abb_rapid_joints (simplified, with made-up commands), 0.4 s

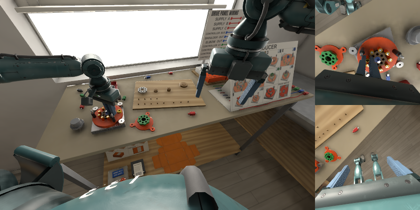R joints 115 30 -92 102 -66 96 -107, 408 -86 219, 0 0 -100, 0 -100 0, 110. L joints 117 68 -121 118 96 -80 39, 389 304 64, 0 0 -100, 14 99 0, 11. Torso joints 393. Base. Camera 109 22 426, 71 19 -68, 26 -97 0
T_ROB_R: MoveAbsJ [115.4,29.6,-91.7,101.6,-66.2,96.0,-107.1], v10, fine, tool0;
T_ROB_R: g_MoveTo 110.0;
T_ROB_L: MoveAbsJ [117.4,67.6,-121.4,118.4,96.3,-80.0,39.3], v10, fine, tool0;
T_ROB_L: g_MoveTo 11.0;
Set_torso [393.4];
Set_base [0.0,0.0,0.0];

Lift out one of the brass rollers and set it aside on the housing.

T_ROB_L: MoveAbsJ [121.6,69.7,-117.9,118.9,100.2,-86.5,38.2], v150, fine, tool0;
T_ROB_L: g_MoveTo 8.1;
Set_base [0.0,-0.1,0.0];
